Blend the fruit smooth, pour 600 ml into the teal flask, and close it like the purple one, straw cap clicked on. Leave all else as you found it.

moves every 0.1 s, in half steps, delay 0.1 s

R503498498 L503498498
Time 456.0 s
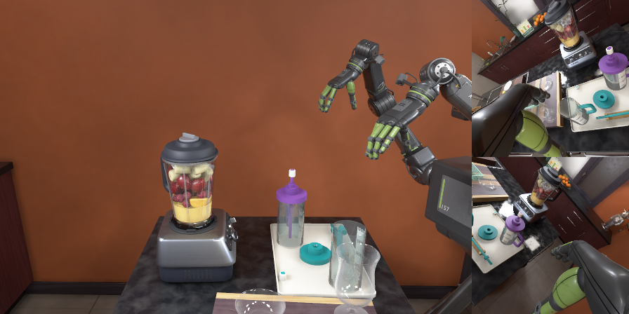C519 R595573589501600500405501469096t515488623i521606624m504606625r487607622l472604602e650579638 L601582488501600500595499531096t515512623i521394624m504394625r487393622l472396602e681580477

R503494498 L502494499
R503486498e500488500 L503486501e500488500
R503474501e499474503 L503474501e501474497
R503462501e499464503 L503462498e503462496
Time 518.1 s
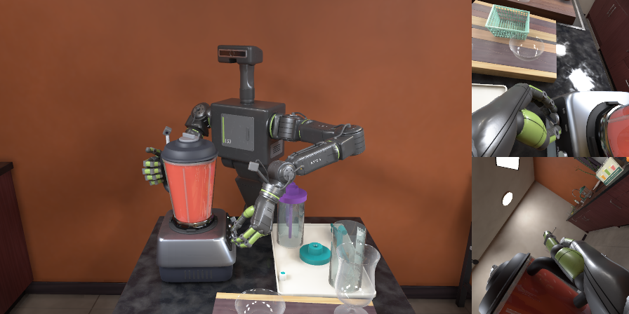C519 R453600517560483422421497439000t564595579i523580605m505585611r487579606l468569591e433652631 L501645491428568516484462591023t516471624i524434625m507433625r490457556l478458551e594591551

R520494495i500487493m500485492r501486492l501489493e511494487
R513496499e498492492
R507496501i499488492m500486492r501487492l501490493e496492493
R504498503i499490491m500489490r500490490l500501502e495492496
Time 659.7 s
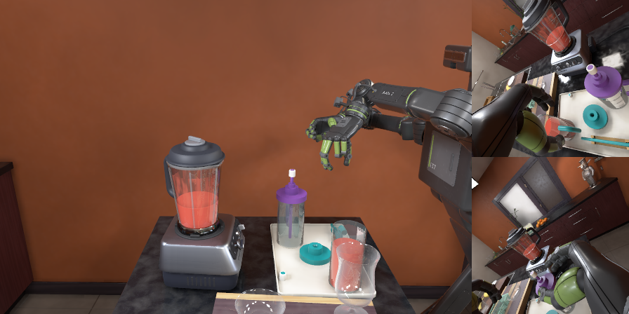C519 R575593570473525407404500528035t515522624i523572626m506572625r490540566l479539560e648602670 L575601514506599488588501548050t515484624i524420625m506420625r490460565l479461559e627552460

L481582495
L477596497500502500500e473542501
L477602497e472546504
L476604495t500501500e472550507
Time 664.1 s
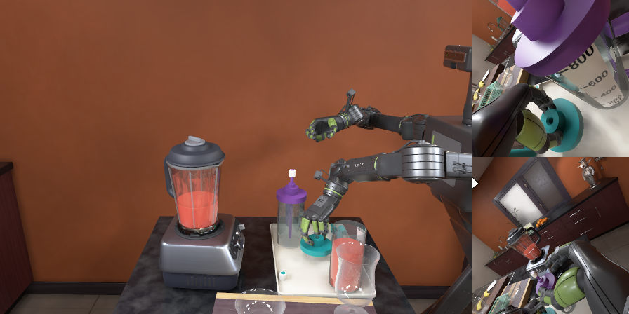C519 R575593570473526407404500528035t515522624i523572626m506572625r490540566l479539560e648602670 L562659510507599488588500547036t515480624i524429625m506428625r491460559l479461553e613582463

Lr500499498l500499499
L502498499
hold
Li499505499r499499499l500499499
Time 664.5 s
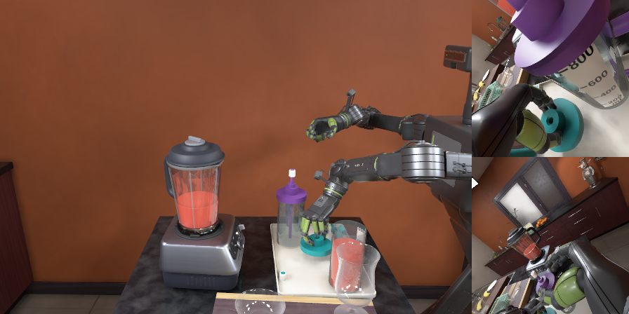C519 R575593570473526407404500528035t515522624i523572626m506572625r490540566l479539560e648602670 L562659510507599488588500547036t515480624i524429625m506428625r490459557l479459552e613582463

hold
hold
L500488496
L497474495
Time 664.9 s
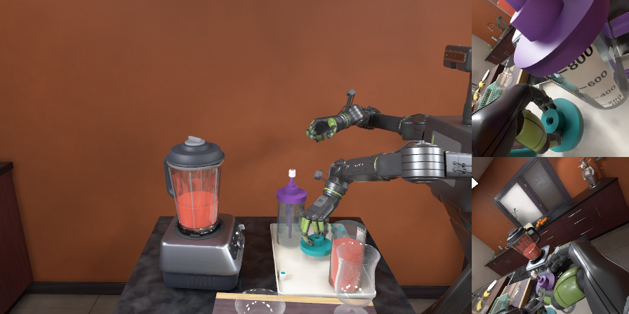C519 R575593570473526407404500528035t515522624i523572626m506572625r490540566l479539560e648602670 L562659510507599488588500547036t515480624i524429625m506428625r490458556l478458551e613582463

L493456492
R503498496 L491442489501498502500e510468494
R505506488 L489428485e514462492
R508516477500502500500 L487416484e516462491
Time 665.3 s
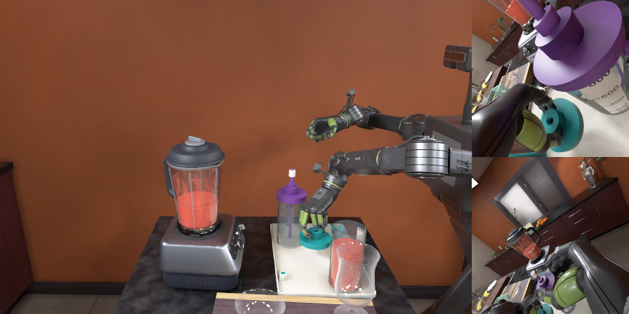C519 R575593570473526407404500528035t515522624i523572626m506572625r490540566l479539560e648602670 L560651509506599488588500548036t515480624i524429625m506428625r490458556l478458551e614577462

R507530459498506501500 L484410484500498500500e515462494
R509544442498508501500 L483408482t501487498i499506499m500506498r500499500e514464497
R513558429498508501500 L483408482501498502500t501486498i499507499m500507498e515466498
R514566419497510502500 L486412483503496501500t501485497e514468501
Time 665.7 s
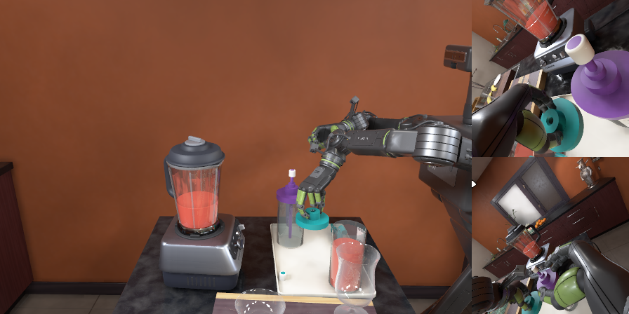C519 R576600562470525408405500531035t515522624i523572626m506572625r490540566l479539560e641607666 L557632506506599488587500549036t515480624i524429625m506428625r490458556l478458551e618569460

R514568414497510502500 L493418479503494501500i499508498e514472497
R517568415497510502500 L502432471501492502500e517474490
R515568416497512502500 L516452459502488503500
R514568414497512502500 L530470451505484504500
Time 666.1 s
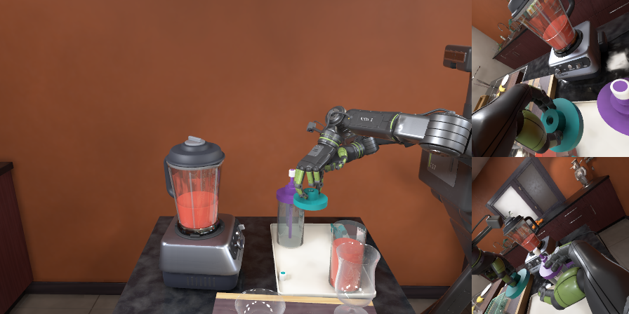C519 R578615544463522410407500538035t515522624i523572626m506572625r490540566l479539560e627624650 L554615501506599490585500553036t515480624i524429625m506428625r490457556l478458551e622562458

R514568414498510501500 L545490441505478504500
R517568415498510501500e507590398 L556504432506476506500
R516568418497512502500e517582399 L561510429507474505500t501487498i499507499
R514568419497512502500e527572405 L560510432507474505500t501485497m500508498
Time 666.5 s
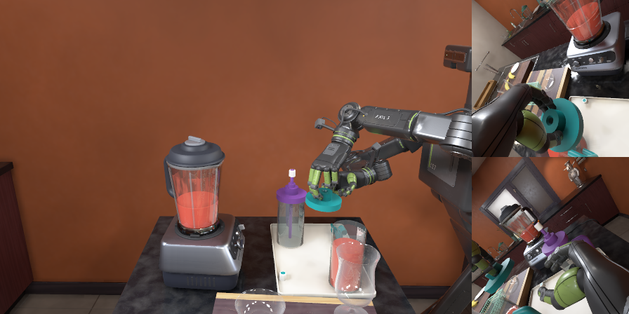C519 R581630526456520413411500545035t515522624i523572626m506572625r490540566l479539560e624644627 L563612489503600494576501565036t515480624i524429625m506428625r490457556l478458551e629561447

R513558429497510504500e536564416 L552510441505476504500
R512548443498506501500 L543508453504480503500
R508536461498504501500 L531506469503486501500
R503522477498504501500 L520502482503492501500t501490498i500505499m500505498
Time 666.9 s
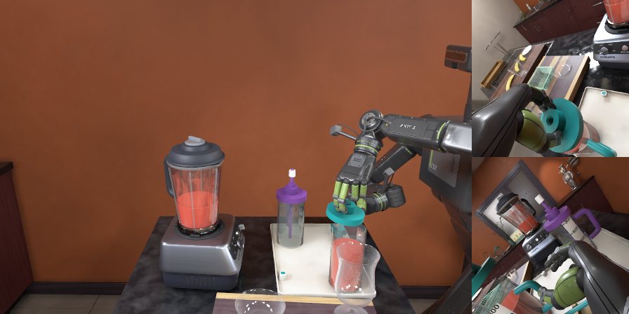C519 R583644510449518416414500552035t515522624i523572626m506572625r490540566l479539560e631658609 L574615475500600499563500577036t515480624i523429626m506429625r490457556l478458551e638564435

R502510492 L510498492500496500500
hold
Li499505499
L502498503
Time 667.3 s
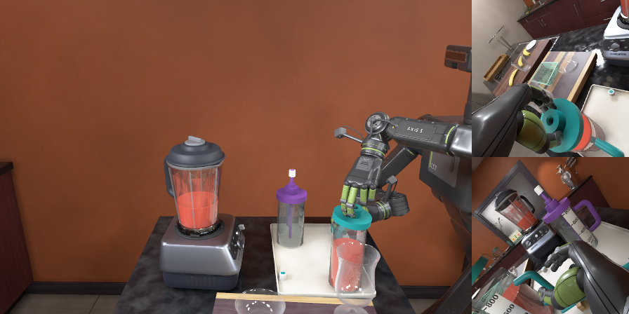C519 R584647506448517417415500553035t515522624i523572626m506572625r490540566l479539560e632660605 L576616473500600500560500580036t515480624i524429626m506429625r490457556l478458551e640565433

hold
hold
R502498503 L502496503
R501498506 L503496505
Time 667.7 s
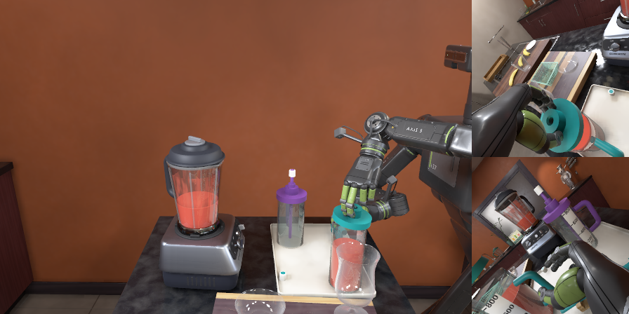C519 R584647507448517417415500553035t515522624i523572626m506572625r490540566l479539560e632660605 L576616473500600500560500580036t515480624i524429626m506429625r490457556l478458551e640565433

hold
hold
L502498503
hold
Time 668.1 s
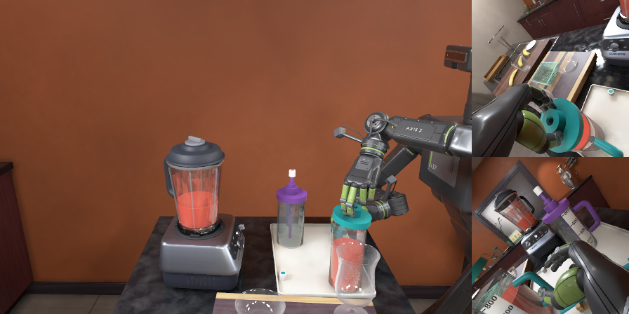C519 R583647507448517417415500553035t515522624i523572626m506572625r490540566l479539560e632660606 L576616473500600500560500580036t515480624i524429626m506429625r490457556l478458551e640565433

R500498500t500501500i500499500m500499500
R492500493 L501498506499500498500
R484504484 L500500509495500496500
R478506473 L498504513492500493500
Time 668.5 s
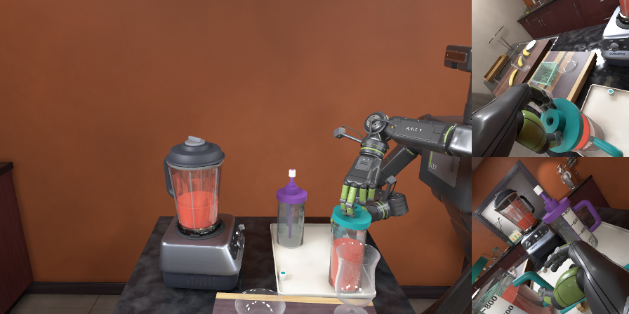C519 R583647506448517416415500553034t515522624i523571626m506572625r490540566l479539560e632659605 L576616473500600500560500580036t515480624i524429626m506429625r490457556l478458551e639565433

R477506467e486492467 L498508513491500491500
R481506470e488490470 L500514512493500492500
R488502479t500504500i500494500m500496500 L500518509494500494500
R495498491 L501522506
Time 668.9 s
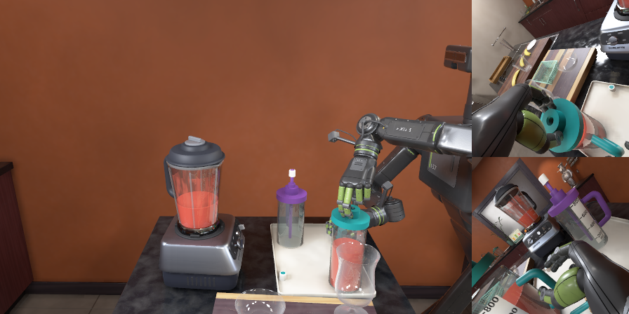C519 R577649500448517416415500553034t515523624i523571626m506571625r490540566l479539560e630658599 L576618475506600494560501580036t515480624i524429626m506429625r490457556l478458551e635564438

Rt500504500i500494499m500496500 L502522503
Rt500504500m500496500 L504518503e498504501
Rt500505499i500496499m500498499r500500499l500500499 L504514503
Rt499500500i500500501m500499500r500500499 L502508503
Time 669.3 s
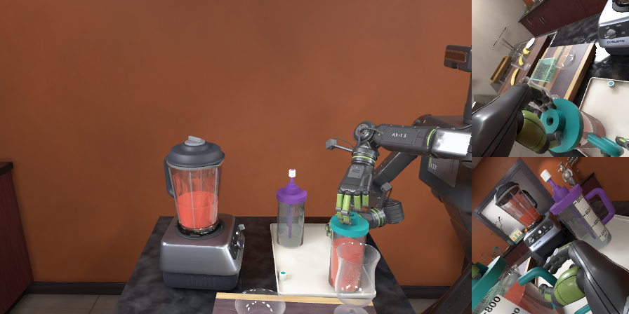C519 R576649498448517416415500553023t515527624i523564625m506566625r490540566l479539560e630658597 L576623476508599493560501580036t515480624i524429626m506429625r490457556l478458551e634565439

Rt500506499i500498500m500497500 L501504502
Rt500499501i500501501m500501501r500500501l501500500 L501502502
Ri500501500m500500501r500500501 Lt501487498i499506499m500506499
Lt501486498i499507499
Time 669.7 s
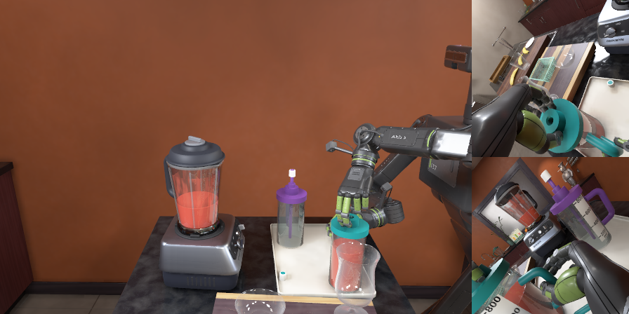C519 R577649498448517416415500553017t515532624i524563625m506564625r490540566l479539559e630658597 L576624476507599493560501580036t515480624i524429625m506429625r490457556l478458551e633566439

Rt500499500 Lt502485497m500507498
hold
hold
L504502503500520500500
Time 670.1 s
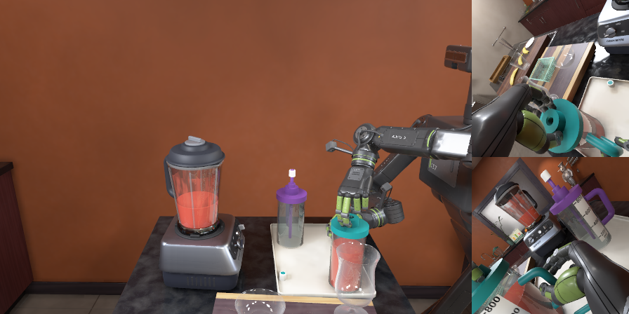C519 R577649498448517417415500553020t515529625i524564625m506565626r490540566l479539559e630658597 L575624476507599493560501580036t515480624i523429626m506429625r490457556l478458551e633566439

L504502503500542500500
L502502503500568500500
L503502505500588500500e555524442
L506502506500600500500t499485497
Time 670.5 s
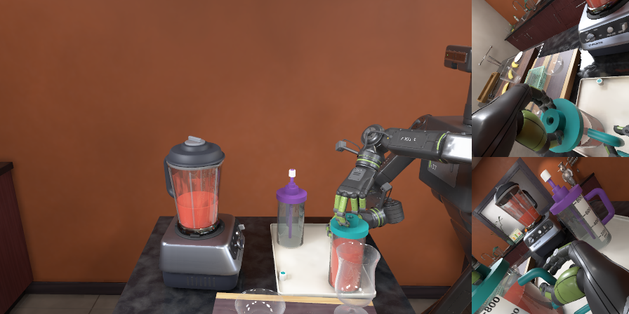C519 R577649498448517416415500553020t515529624i524564625m506565626r490540566l479539559e630658597 L575624476505599491580501559036t517480624i523429626m506429625r490457556l478458551e638568433

L507502505500602500500
L506502503501598502500e561544450
R502498503t500501500 L506502503501594502500t497486498i499509498
L505500502499590503500
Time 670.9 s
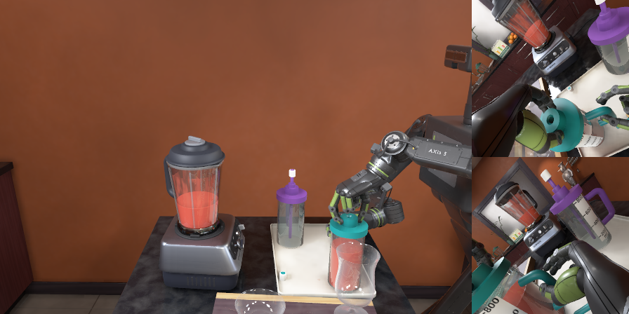C519 R577649498448517416415500553021t515528625i524564625m506565626r490540566l479539559e630658597 L575625476498599490600501491036t517480624i523428626m506429625r490457556l478458551e652575421

L504500500499588503500
L504500500501586502500
Rt500502499 L504500500500584500500e488530500
Rt500503499 L503500498500586500500e475534505
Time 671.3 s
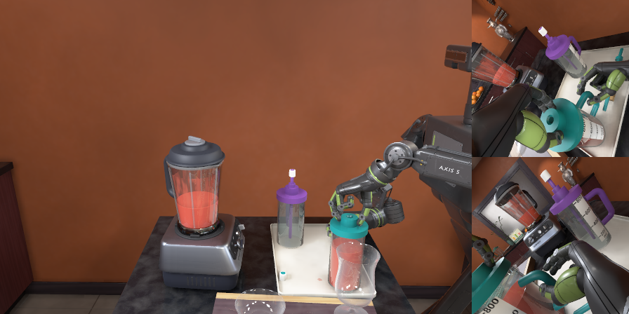C519 R577649498448517416415500553022t515528625i524564625m506565626r490540566l479539559e630658597 L576625476492599493573501432036t516479624i523428626m506428625r490457556l478458551e656582417

L503500498500592500500
L503500498501598502500
L503500501501600502500
Rt499503500 L503500501500598500500
